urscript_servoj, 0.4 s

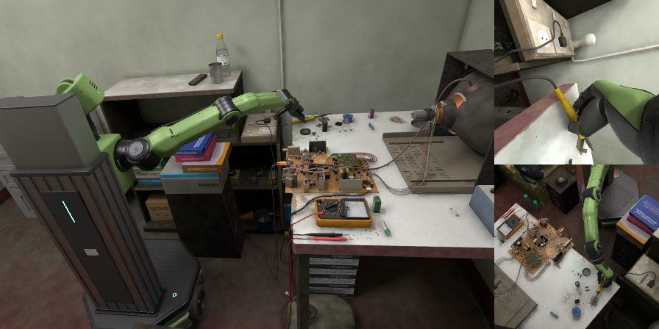R joints -53 121 35 32 85, 548 -753 768, 18 -62 -76, 96 27 0, 15, tips 16 31 125, 23 61 124, 6 61 126, -10 42 59. Torso joints 330. Camera -804 -710 1380, 83 16 -53, 12 -99 -10
servoj([-0.9187, 2.1188, 0.6167, 0.5502, 1.4791])
rq_move(215)
set_thumb([0.016, 0.031, 0.125])
set_index([0.023, 0.061, 0.124])
set_middle([0.006, 0.061, 0.126])
set_ring([-0.010, 0.042, 0.059])
set_torso([0.330])

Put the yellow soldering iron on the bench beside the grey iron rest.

servoj([-0.9310, 2.1193, 0.6151, 0.5469, 1.4817])
rq_move(206)
set_thumb([0.016, 0.029, 0.125])
set_index([0.023, 0.063, 0.124])
set_middle([0.006, 0.064, 0.126])
